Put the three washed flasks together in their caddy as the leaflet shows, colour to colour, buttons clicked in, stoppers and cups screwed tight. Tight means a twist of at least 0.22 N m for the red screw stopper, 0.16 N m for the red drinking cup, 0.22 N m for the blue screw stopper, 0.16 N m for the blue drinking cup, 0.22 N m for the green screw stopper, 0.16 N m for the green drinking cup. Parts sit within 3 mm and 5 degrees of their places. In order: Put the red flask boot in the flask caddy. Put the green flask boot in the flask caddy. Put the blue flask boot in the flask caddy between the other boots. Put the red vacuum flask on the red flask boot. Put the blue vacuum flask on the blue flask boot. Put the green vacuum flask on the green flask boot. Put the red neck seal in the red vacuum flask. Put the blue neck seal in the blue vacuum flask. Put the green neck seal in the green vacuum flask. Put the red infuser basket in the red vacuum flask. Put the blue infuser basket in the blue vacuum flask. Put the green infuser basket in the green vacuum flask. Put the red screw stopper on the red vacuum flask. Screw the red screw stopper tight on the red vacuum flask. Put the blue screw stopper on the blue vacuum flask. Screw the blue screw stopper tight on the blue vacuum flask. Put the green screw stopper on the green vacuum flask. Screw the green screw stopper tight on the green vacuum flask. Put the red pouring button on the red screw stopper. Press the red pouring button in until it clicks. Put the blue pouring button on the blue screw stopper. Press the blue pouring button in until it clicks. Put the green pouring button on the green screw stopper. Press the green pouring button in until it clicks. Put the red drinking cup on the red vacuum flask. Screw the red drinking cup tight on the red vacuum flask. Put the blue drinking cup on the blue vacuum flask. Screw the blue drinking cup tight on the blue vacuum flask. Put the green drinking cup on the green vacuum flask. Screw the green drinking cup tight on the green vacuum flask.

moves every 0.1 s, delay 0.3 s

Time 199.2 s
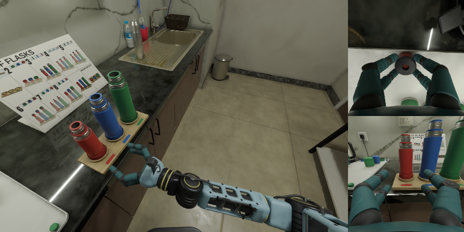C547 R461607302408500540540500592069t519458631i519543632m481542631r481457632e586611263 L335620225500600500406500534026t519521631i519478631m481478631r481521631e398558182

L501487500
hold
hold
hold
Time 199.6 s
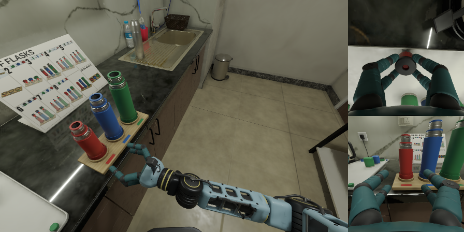C547 R461607302408500540540500592069t519458631i519543632m481542631r481457632e586611263 L335614225500600500406500534024t519520630i519479631m481479631r481520631e398556181

L501493507
L503487516
L506480531e489497510
L511476543e485496514
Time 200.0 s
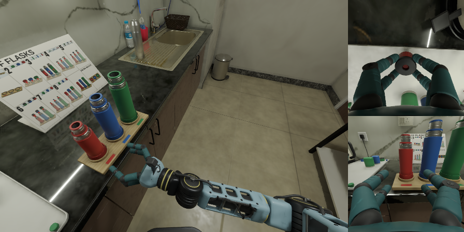C547 R461607302408500540540500592069t519458631i519543632m481542631r481457632e586611263 L335613226500600500406500534024t519520630i519479631m481479631r481520631e398556182

L521472551e485495514
L532470553i500517494m500516494r500484494e486495515
L544471550t499489496i500519492m500519493r500482493e490496510
L553474545t499487496i500522491m500521492r500480492e492497509
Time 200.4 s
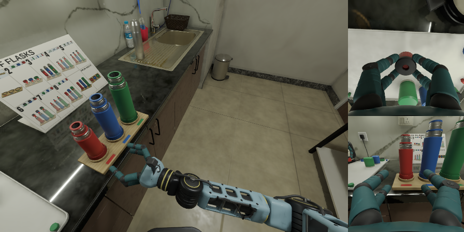C547 R461607302409500540540500591069t519458631i519543632m481542631r481457632e586611263 L340604242500600500406500534024t519520630i519479631m481479631r481520631e394554186

L560480538t499486495m500522491r500479491e495499505
L564485531e496501505
L563491520e500502500
L557495508e504502496
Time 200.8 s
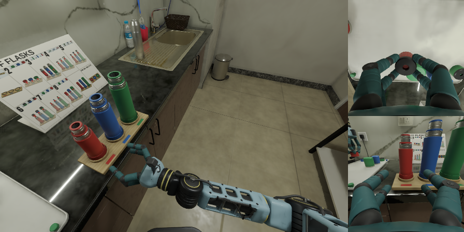C547 R461607302408500540540500592069t519458631i519543632m481542631r481457632e586612262 L359596258499600500406499534024t519519630i519479631m481479631r481520630e390553189

L543500500e507501491
L529504496e507502492
L515504496
hold
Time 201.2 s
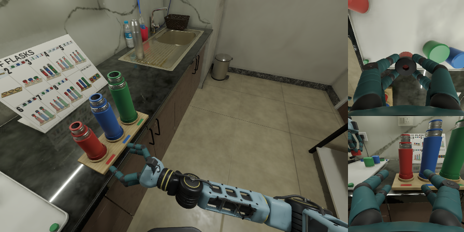C547 R461607302408500540540500592069t519458631i519543632m481542631r481457632e586612262 L377594261499600500406499534024t519519630i519479631m481479631r481520630e391553188

hold
hold
B500501500
B501509500
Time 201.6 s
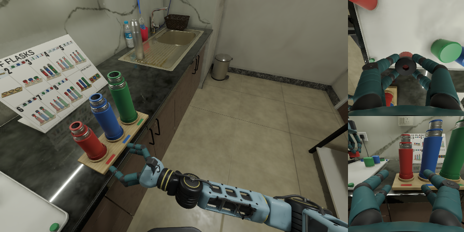C547 R461607302408500540540500592069t519458631i519543632m481542631r481457632e586612262 L379595261500600500406500534024t519519630i519479631m481479631r481520630e393554187

L501500500 B504522500
B506534499
B507538499
B506534500
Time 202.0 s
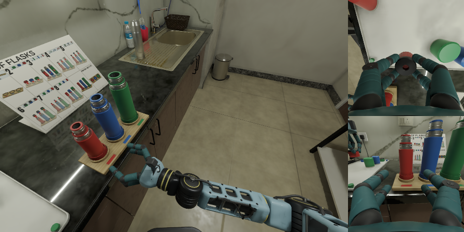C547 R460607302408499540540500592069t519458631i519543632m481542631r481457632e584612263 L379595261499600500406499534024t519519630i519479631m481479631r481520630e390554187

B503522500
hold
hold
hold
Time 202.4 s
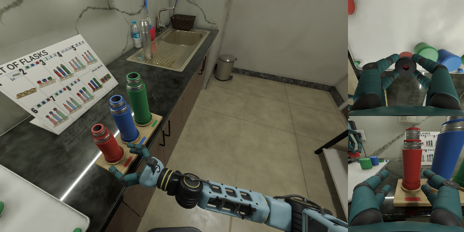C547 R462608302408500540540500592069t519458631i519543632m481542631r481457632e589611262 L380596261501600500406501534024t519519630i519479631m481479631r481520630e395554186

hold
hold
hold
hold
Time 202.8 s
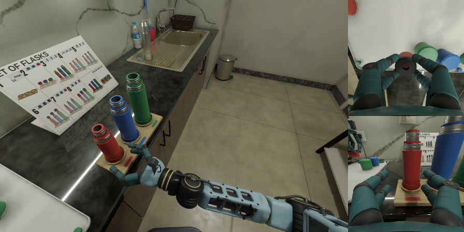C547 R461607302408499540540500592069t519458631i519543632m481542631r481457632e586612262 L379595261500600500406500534024t519519630i519479631m481479631r481520630e392554187

hold
hold
hold
hold
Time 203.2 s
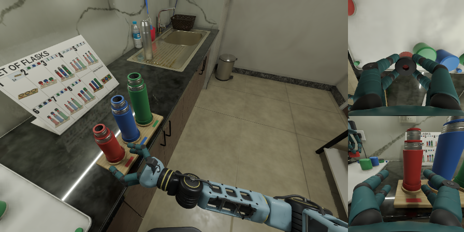C547 R461607302408500540540500592069t519458631i519543632m481542631r481457632e586612262 L380595261500600500406500534024t519519630i519479631m481479631r481520630e392554187

R502495504 L507494506
R503490508e501496508 L515488514500499500500
R500486513e499494515 L527483527500496500500e480485524
R495486516e494493520 L538481538500493500500
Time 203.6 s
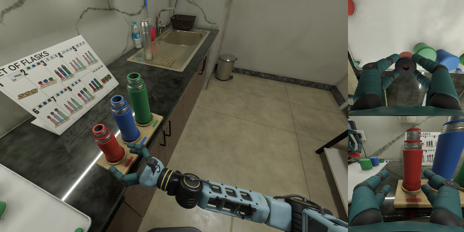C547 R461606303408500540540500592069t519458631i519543632m481542631r481457632e586611263 L381594262500600500406500534024t519519630i519479631m481479631r481520630e392554187

R485488518e485494523 L548480547500490500500
R477493517 L554480551500488499500
R472496515 L558480552501487499500
R473498512 L560480551501486499500t499487496i501522491m501522491r501479492
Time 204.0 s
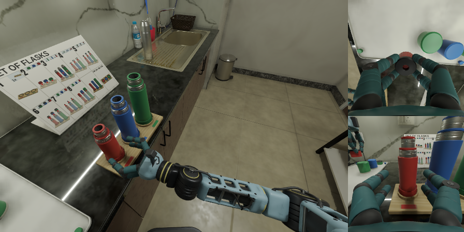C547 R459602308408500540540500592069t519458631i519543632m481542631r481457632e584609269 L392588274499600500404499527024t519519630i519479631m481479631r481520630e383549200

R478499509 L561477549501485499500
R485500506 L561474547501484499500
R492500503 L561470544501483499500e514501594
L561468541501482499500e524491586
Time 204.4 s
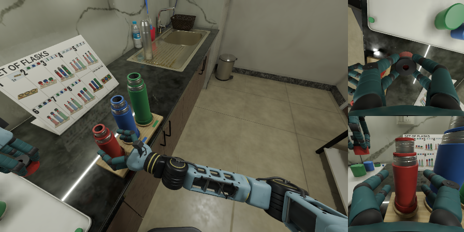C547 R448602313408500540540500592069t519458631i519543632m481542631r481457632e574609274 L415580294499600499400499508024t519520630i519479631m481479631r481520631e374549231

L560473535501484499500e529479570
L556483529501487500500e529474553
L543496520501490500500e522478533
L529505512501492500500e513485517
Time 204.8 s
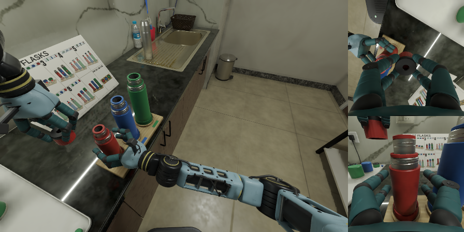C547 R447602313409500540540500591069t519458631i519543632m481542631r481457632e572609274 L433571307500600499401500489024t519520630i519479631m481479631r481520631e381547262

L514506506501495499500e506491506
L506503502e502497502
hold
L501500499t499491497i501515494m501515494r501486495
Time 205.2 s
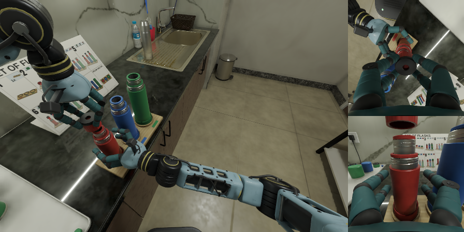C547 R447602313408500540540500592069t519458631i519543632m481542631r481457632e571609275 L445571313499600499402499479024t519520630i519479631m481479631r481520631e387541272

Li501515494m501515494r501486495
Li501516494m501515494r501486495
Li501516494m501516494r501486495
R502499499 Lt500491498i501516495m501516495r501486496
R502499498 L501499498i501516495m501516495r501486496
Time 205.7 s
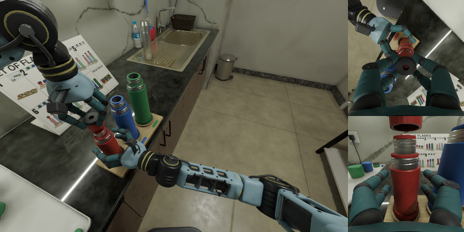C547 R447602313408500540540500592069t519458631i519543632m481542631r481457632e572609275 L445571314500600500402500478024t519520630i519479631m481479630r481520631e387541272

Li501516495m501515495r501486495
Li501515495m501515495r501485495
R501499499 Lt499490497i501515495m501514495r501484495
Li501515495m501514495r501484495
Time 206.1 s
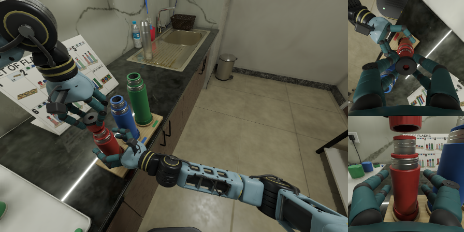C547 R447602313408500540540500592069t519458631i519543632m481542631r481457632e572609275 L445571314500600500402500478024t519520631i519480631m481480630r481521631e387541271

Li501515495m501515495r501484495
R501499499500499500500t500505500i500497500m500496500r500504500 L502502498500499500500i501515495m501515495r501485495
R502499499 L503505497500497500500i501515495m501515495r501485495
R502500498i500496500m500496500 L504508497500496500500i501515495m501515495r501485495e499498498
R502500498t500505500i500496500m500496500r500504500 L503510498500496501500i501515495m501515495r501485495e498497497
Rt500505500i500496500m500495500r500504500 L502510498500495501500i501515495m501514495r501485494e499498498
Rt500505500i500496500r500504500 L501509499500495500500i501515495m501514495r501485494e499499498
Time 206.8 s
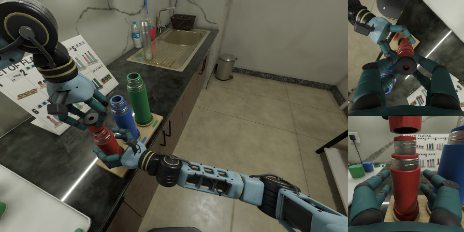C547 R447601313408500540540500592063t519462631i519541632m481539631r481460632e572609275 L446572313500600500403500476024t519520631i519480631m481479630r481521631e386541271

Rt500505500i500496500m500495500r500504500 L501509499500496500500i501515495m501514495r501485494
Rt500500499i500495500m500499500r500505500 L501508499i501515495m501515495r501485495
Rt500499500r500505500 L501506499500512500500i501515495m501515495r501485495
Ri500500499r500501500 L501502499500536500500i501515495m501515495r501485495
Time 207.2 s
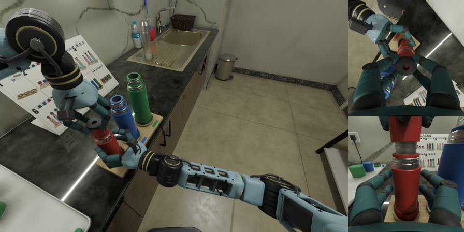C547 R447601313408500539539500592055t519466631i519537632m481536631r481464632e572609275 L446576313500600500404500471025t519520631i519479631m481479630r481521631e386540270

Rt500510498i500487497m500486497r500513497 L501502499500556500500t499489497i501517494m501517494r501483494
Rt500520495i500472492m500472492r500528492 L501502499500567500500t499487496i501520493m501519493r501480493
Rt500526493i500462487m500462487r500538486 L501502499500570500500t499486495i501522491m501521491r501478491
L501502499500570500500i501522491m501521491r501478491
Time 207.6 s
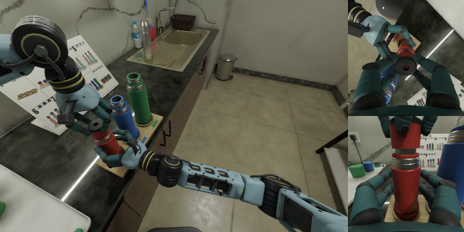C547 R447601313408500540540500592053t519466631i519535631m481535631r481466632e572609275 L446578313500600500400500504024t519520631i519479631m481479630r481521631e386541271

L501502499500570500500i501522491m501521491r501478491e500503501
L501502499500570500500i501522491m501521491r501478491
L501502499500570500500i501522491m501521491r501478491
L501502499500570500500i501522491m501521491r501478491
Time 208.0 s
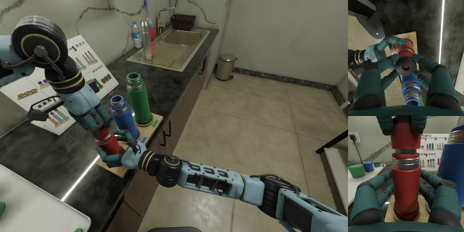C547 R447601313408500540540500592049t519468630i519533631m481533631r481468631e572609275 L446578313500600500430500572023t519520631i519480631m481479630r481520630e386543271

L501502499500570500500i501522491m501521491r501478491
L501502499501570500500i501522491m501521491r501478491e500502500
L501502498500571500500i501522491m501521492r501478491
L501502498500571500500i501522491m501521492r501478491
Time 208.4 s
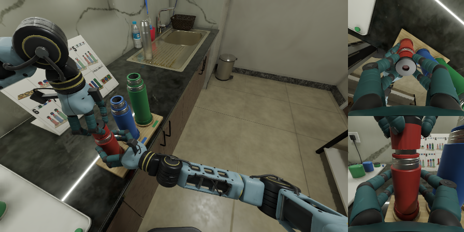C547 R447602313408500540540500592049t519468630i519533631m481533631r481468631e572609275 L446578313500600500510500600023t519520631i519480631m481479630r481520630e386545272

L501502499500570500500i501521491m501521492r501478491
L501502499500570500500i501521491m501521492r501478491
L500502499500570500500i501521491m501521492r501478491
L500502499500570500500i501521491m501521492r501478491
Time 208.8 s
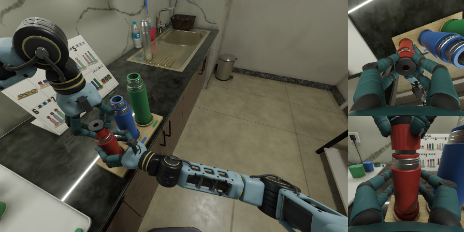C547 R447602313408500540540500592049t519468630i519533631m481533631r481468631e572609275 L446578313500600500588500547024t519520631i519480630m481480630r481520630e386546272

L500502499500570500500i501521491m501521492r501478491e500502500
L500502499500570500500i501521491m501521492r501478491
L500502499500570500500i501521491m501521492r501478491
L500502499500570500500i501521491m501521492r501478491
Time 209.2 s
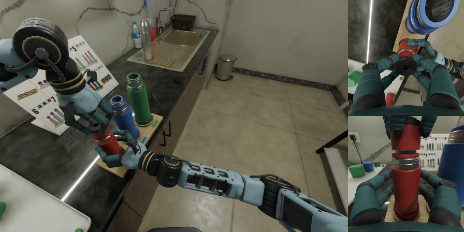C547 R447602313408500540540500592049t519468630i519533631m481533631r481468631e572609275 L446578313500600500593500463024t519520631i519480630m481480630r481520630e386547273

L501502499500570501500i501521491m501521492r501478491
L501502499500570501500i501521491m501521492r501478491
L500502499500570501500i501521491m501521492r501478491e500501500
L500502499500570500500i501522491m501521492r501479491
